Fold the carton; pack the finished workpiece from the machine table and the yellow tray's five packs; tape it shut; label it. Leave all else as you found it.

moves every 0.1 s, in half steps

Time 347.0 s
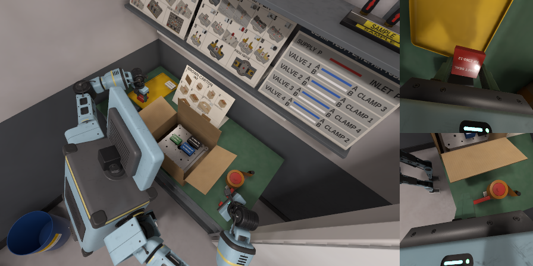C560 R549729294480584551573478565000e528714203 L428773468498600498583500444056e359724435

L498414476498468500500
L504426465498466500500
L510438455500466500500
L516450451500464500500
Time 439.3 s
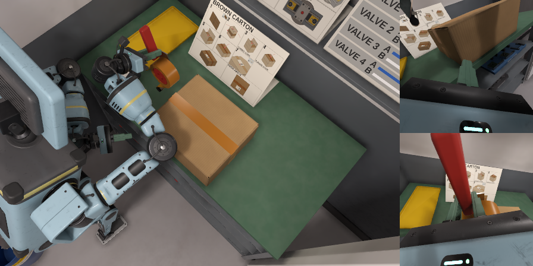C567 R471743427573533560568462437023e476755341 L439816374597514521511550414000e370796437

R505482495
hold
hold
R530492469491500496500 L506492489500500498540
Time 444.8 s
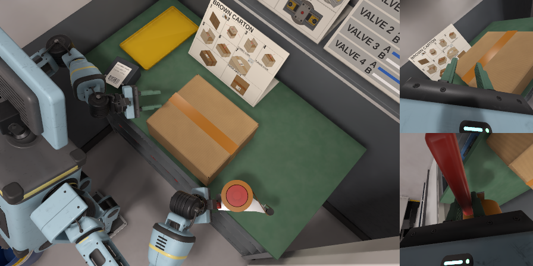C567 R523791298547587512493490599022e464762224 L472767391594524525504563422040e377764440

B501485511
R502500498 B502478516
R503502497502500498500 B502473519
B502469522
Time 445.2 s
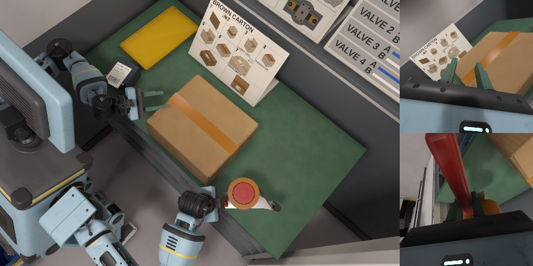C567 R529791299547587514489490599022e474762223 L475767390593525528507563423040e378764435

B502468523
R500496500 B502469522
B501472520
B501477517
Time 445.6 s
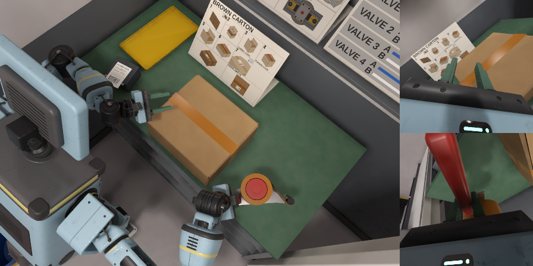C567 R542791302545587518482490598022e491762223 L482767389590525535512563423040e381764428

B501483513
B501490507
B500496503
B500497503
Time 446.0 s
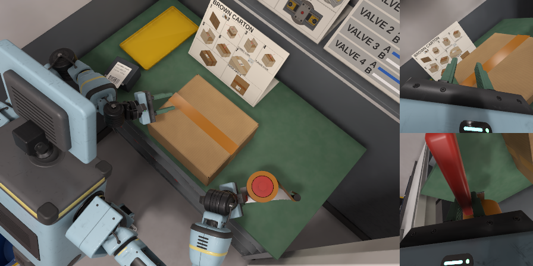C567 R546791304545587519479490597022e498762223 L484767389589525537514563424040e382764425

B500492506
B500486509
L505500497 B500480512
B500476515
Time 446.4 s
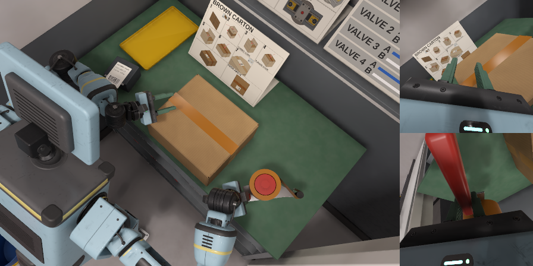C567 R549791305545587520477490597022e504762223 L485767389589524539516563424040e383764422

B500472518
B500469520
B500467521
B500465522
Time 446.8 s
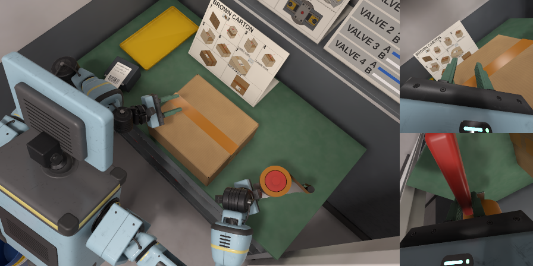C567 R559791307544587522472490595022e519762223 L490767387586524544520563425040e387764415

B500464523
B501463524
B501464524
B500464523
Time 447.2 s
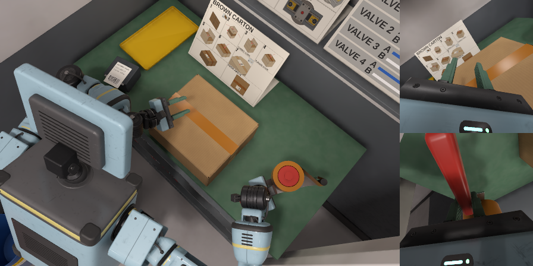C567 R571791311542587525465490593022e538762224 L497767386583524550525563427040e392764406

B500466522
B500468521
B500472519
B500475516
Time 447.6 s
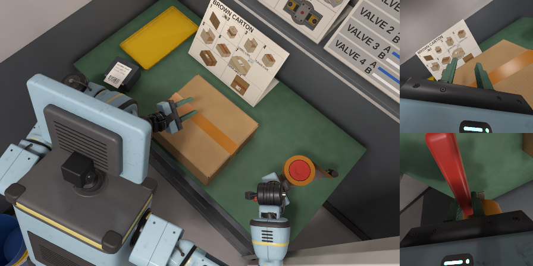C567 R584791316540587528459490590022e554762226 L504767385579525556531563429040e397764398

B500479513
B500483511
B500488508
B500494504
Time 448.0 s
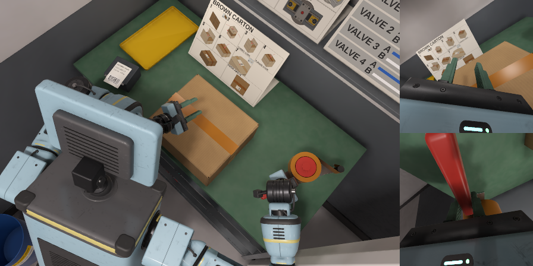C567 R589791318539587529456490589022e563762228 L508767385577525558533563430040e400764394

hold
hold
hold
hold
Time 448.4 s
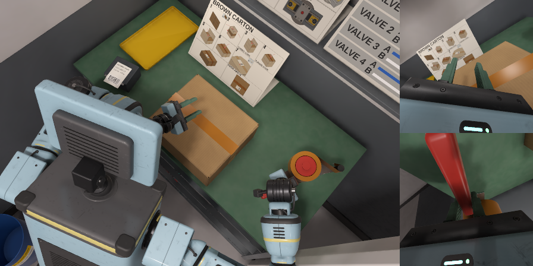C567 R589791319539587530455490589022e563762228 L507767385577524559533563430040e400764394

hold
hold
hold
R498496492499498494500 L487480515501494514500
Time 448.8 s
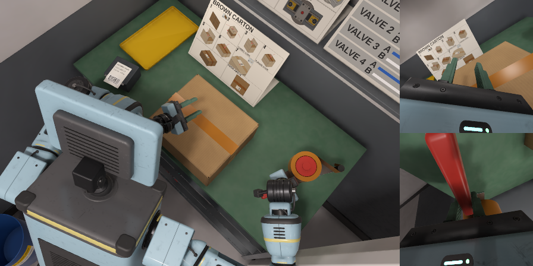C567 R589791318539587530455490589022e563762228 L508767385577525559533563430040e400764394

R497496486496498491500 L474460530502488526500
R497496484495496489500 L464452534503486532500
R497498484495496489500 L457462536501486533500
R495498487494496489500 L445470541499486533500
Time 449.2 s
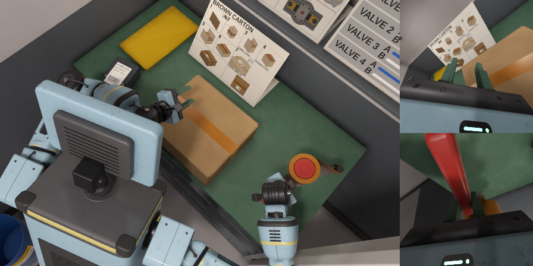C567 R589791315544585527452497588022e562761226 L499758393562541567524571434040e399752394

R495500487494494491500 L433480541499488531500e462456504
R495502487494492493500 L421494542496492529500e448464507
R497504486495494495500 L414506539496496528500
R495506489493494495500 L410518536495500524500
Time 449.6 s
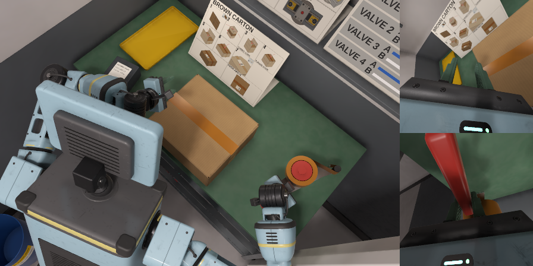C567 R588792312546585524448504585022e561762224 L482757402549554568511574433040e388745396

R496506493493492497500 L408524536496504519500
R497510495496490499500 L407536533498506517500
R497512497496490501500 L408542530499508515500
R497514497497492503500 L412546527498510511500e397530498
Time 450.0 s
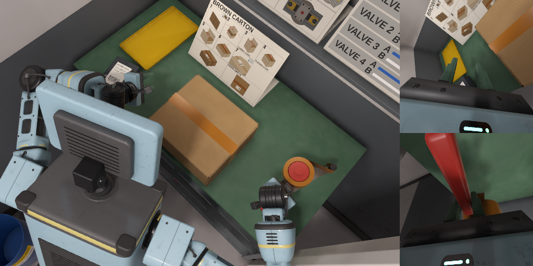C567 R588795311544587523442508581022e560762223 L462765409546561565499574432040e368749398

R498516498497492505500 L413548525500512508500e391530489
R498516500499492504500 L413550525502512508500e391534481
R498516502499492504500 L415552525503514505500e391536470
R500518502499492506500 L415554523503514505500
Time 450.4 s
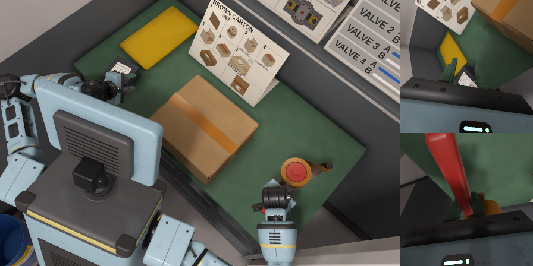C567 R587799311539589523437507577022e560761222 L446775414549562562490574434040e344757393

R499518504499492506500 L417552522505514505500
R499516504499492506500 L417552522507516503500
R501518504499492506500 L416554520507516503500
R501518504501492506500 L416554520509516502500
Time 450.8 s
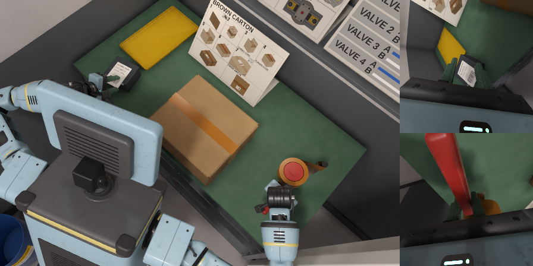C567 R587804312531592524431504572022e560761223 L426788419555560558479577440040e321764381

R501518504501492506500 L418554520509516502500
R499518504500492508500 L416556520511516504500
R499516504500494508500 L422550519511514502500
R500510502 L452532513506508501500
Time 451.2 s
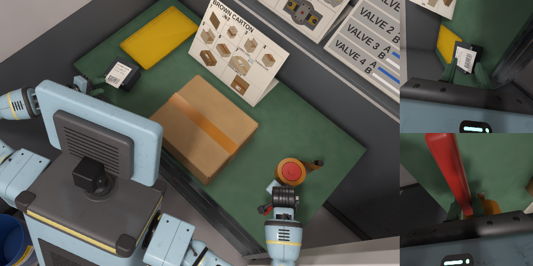C567 R587808313524594524428501569022e561761224 L410798423560557556473581448040e305765364

R500502502502498500500 L482510504
hold
hold
hold
R500496498
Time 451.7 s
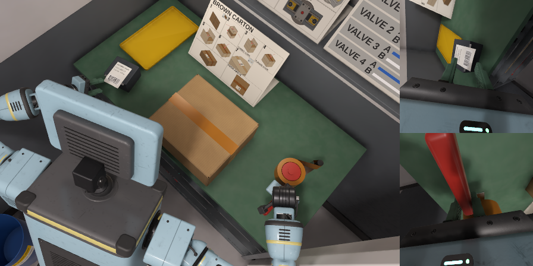C567 R587809313523594524427500568022e561761224 L408799423560556556472581449040e304765362

R500520500
R500562500e500508502
R500586500
R500584500
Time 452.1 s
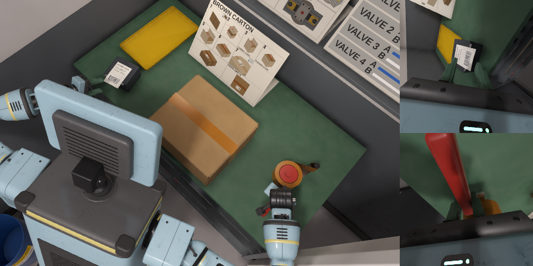C567 R587820313523594524427500568022e561762224 L408799423560556556472581449040e304765362

R498572498
R498552500
R498534500
hold
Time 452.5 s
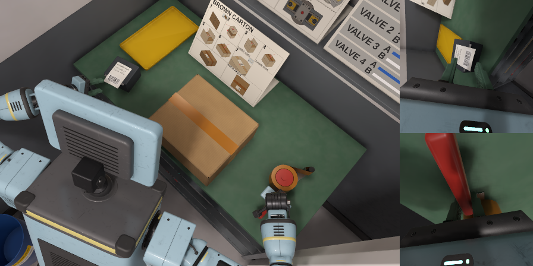C567 R587832313524594525427500568021e562761226 L408799423560556556472581449040e304765362

R500504498
hold
hold
R500506498498500502538
hold
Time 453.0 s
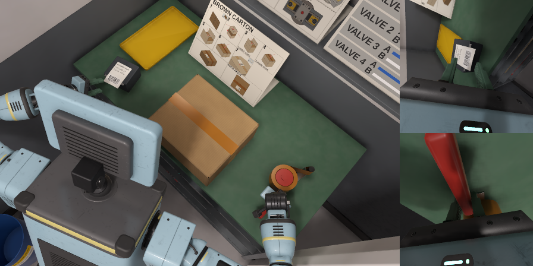C567 R587832313524594525427501568022e562761226 L408799423560556556472581449040e304765362

hold
hold
hold
hold
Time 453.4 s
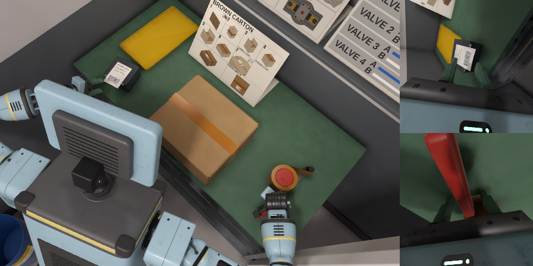C567 R587833313523594524427500568060e562761226 L408799423560556556472581449040e304765362

R498488498
R495466495
R492446492
R492434490e488502482
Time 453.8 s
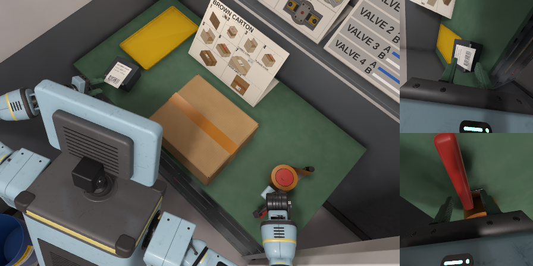C567 R587828312523594524427500568060e561761224 L408799423560556556472581449040e304765362

R490424490e488504482
R490414490e491506488
R492432493e494498489
R497468497e497498497 Le500496500
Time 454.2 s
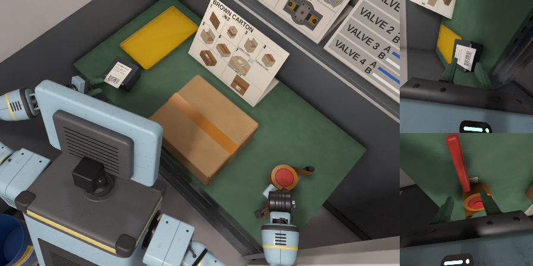C567 R585811310523594525427500568060e559761221 L408799423560556557472581449040e304765362

hold
hold
hold
hold
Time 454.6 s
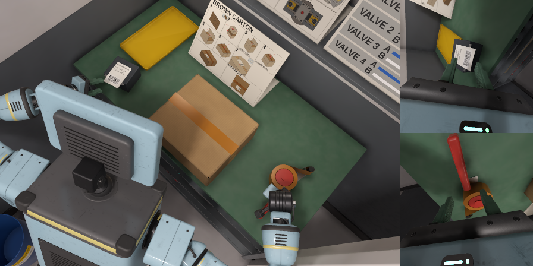C567 R584809310523594524427500568060e559762221 L408799423560556556472581449040e304765362

L502522510
L504544520500502500500
L505550523
L505544523
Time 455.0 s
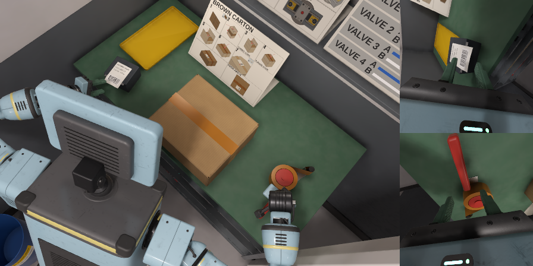C567 R584809310523594524427500568060e559762221 L409805426561556556472581449040e305767364

R500498500 L507538521
L509532521
L511524522
L513518524
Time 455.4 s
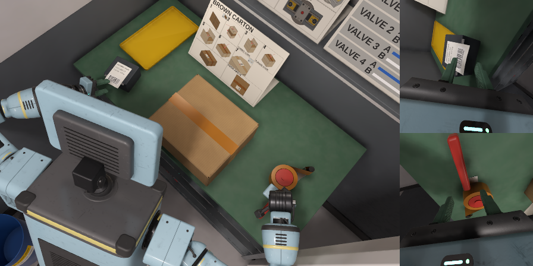C567 R584809310523594524427500568060e559762221 L411813432561556556472581449040e308769368

L516512525
L514508526
L507504515
hold
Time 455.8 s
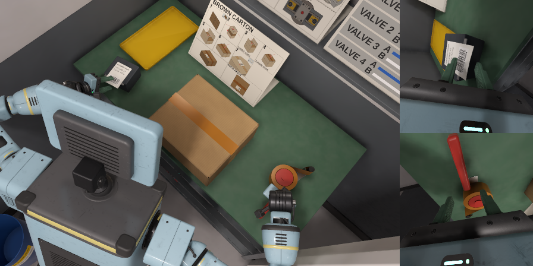C567 R584809310523594524427500568060e559762221 L414815436561556556472581449040e312771371

L500500500500502500500
L500500500500502500460
hold
hold
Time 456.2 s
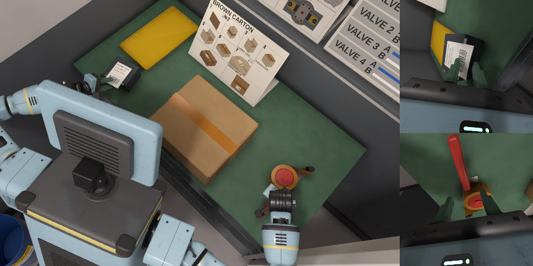C567 R584809310523594524427500568060e559762221 L414815436561556555472581449028e312771371

hold
hold
hold
hold
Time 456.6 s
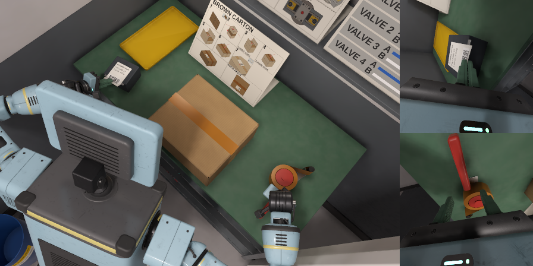C567 R585809309523594524427500568060e559761221 L414813437562554557473583451000e311771371

hold
L500500500
L503480505
L506460511
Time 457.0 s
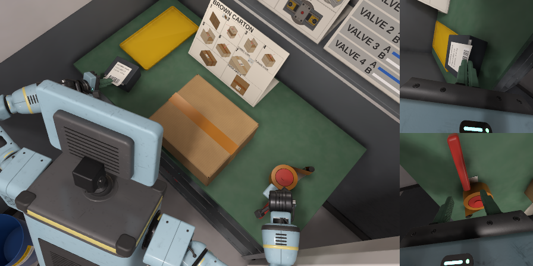C567 R584809310523594524427501568060e559762221 L414812437562556555472581449000e312770371

L510450516500500502500
L510450516
L507442515
L507446515
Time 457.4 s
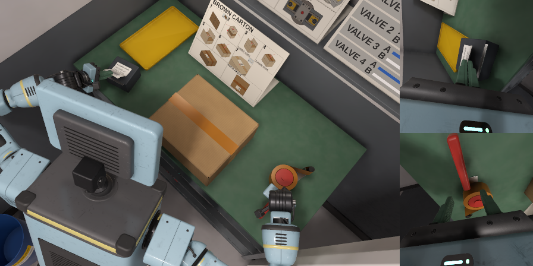C567 R584809310523594524427501568060e559762221 L416803440561556555472581449000e314767374

L509446514
L509444514
L507446513e513478512
L504466507
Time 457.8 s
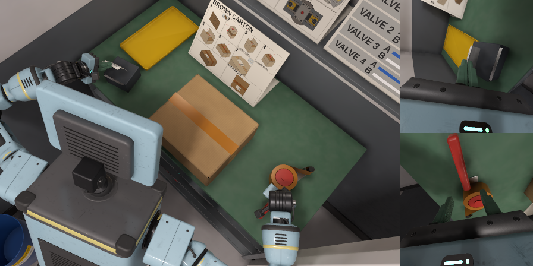C567 R584809310523594524427500568060e559761221 L418791443561556556471581449000e316764376

hold
L500502500
hold
R500500500
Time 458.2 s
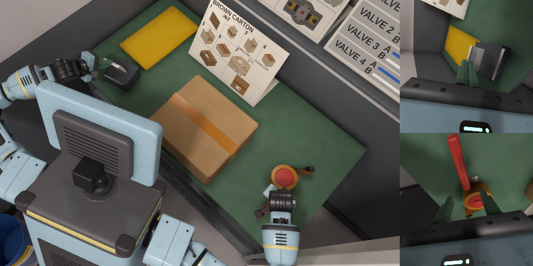C567 R584809310523594524427500568060e559761221 L418788444561556555471581449000e316763377

hold
L514490489500508498500
L539474465499522496500
L558460448501532496500
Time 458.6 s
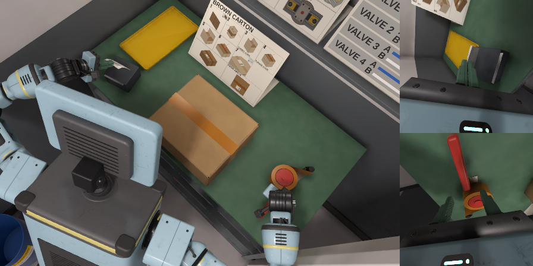C567 R584809310523594524427500568060e559761221 L422785440566556551469581451000e317763377

L563456443501536496500
L565458443501538496500
L563458443501538496500
L561462444499538496500
